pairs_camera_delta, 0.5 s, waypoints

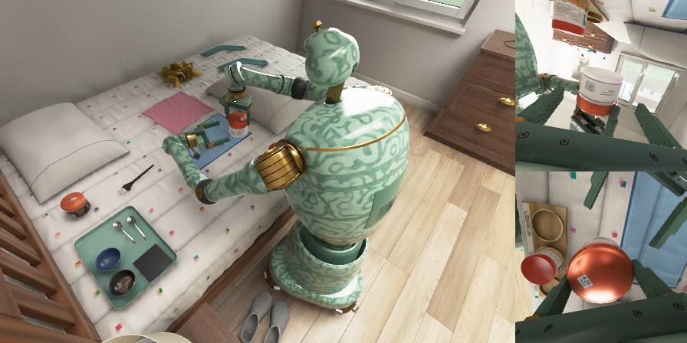R -84 -228 1102, -2 64 77, -93 -30 23, 88. L -157 -177 1108, 90 -32 29, -44 -69 58, 110. Base. Camera 923, 2 -65 -76

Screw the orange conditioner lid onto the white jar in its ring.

R: position x=-1 y=+0 z=+0 rotation rx=-0.1 ry=+0.1 rz=+0.0 grip=-24 | L: position x=+25 y=-7 z=+10 rotation rx=-0.3 ry=-0.1 rz=+0.1 | base forward=+0 left=+0 turn_left=+0.0
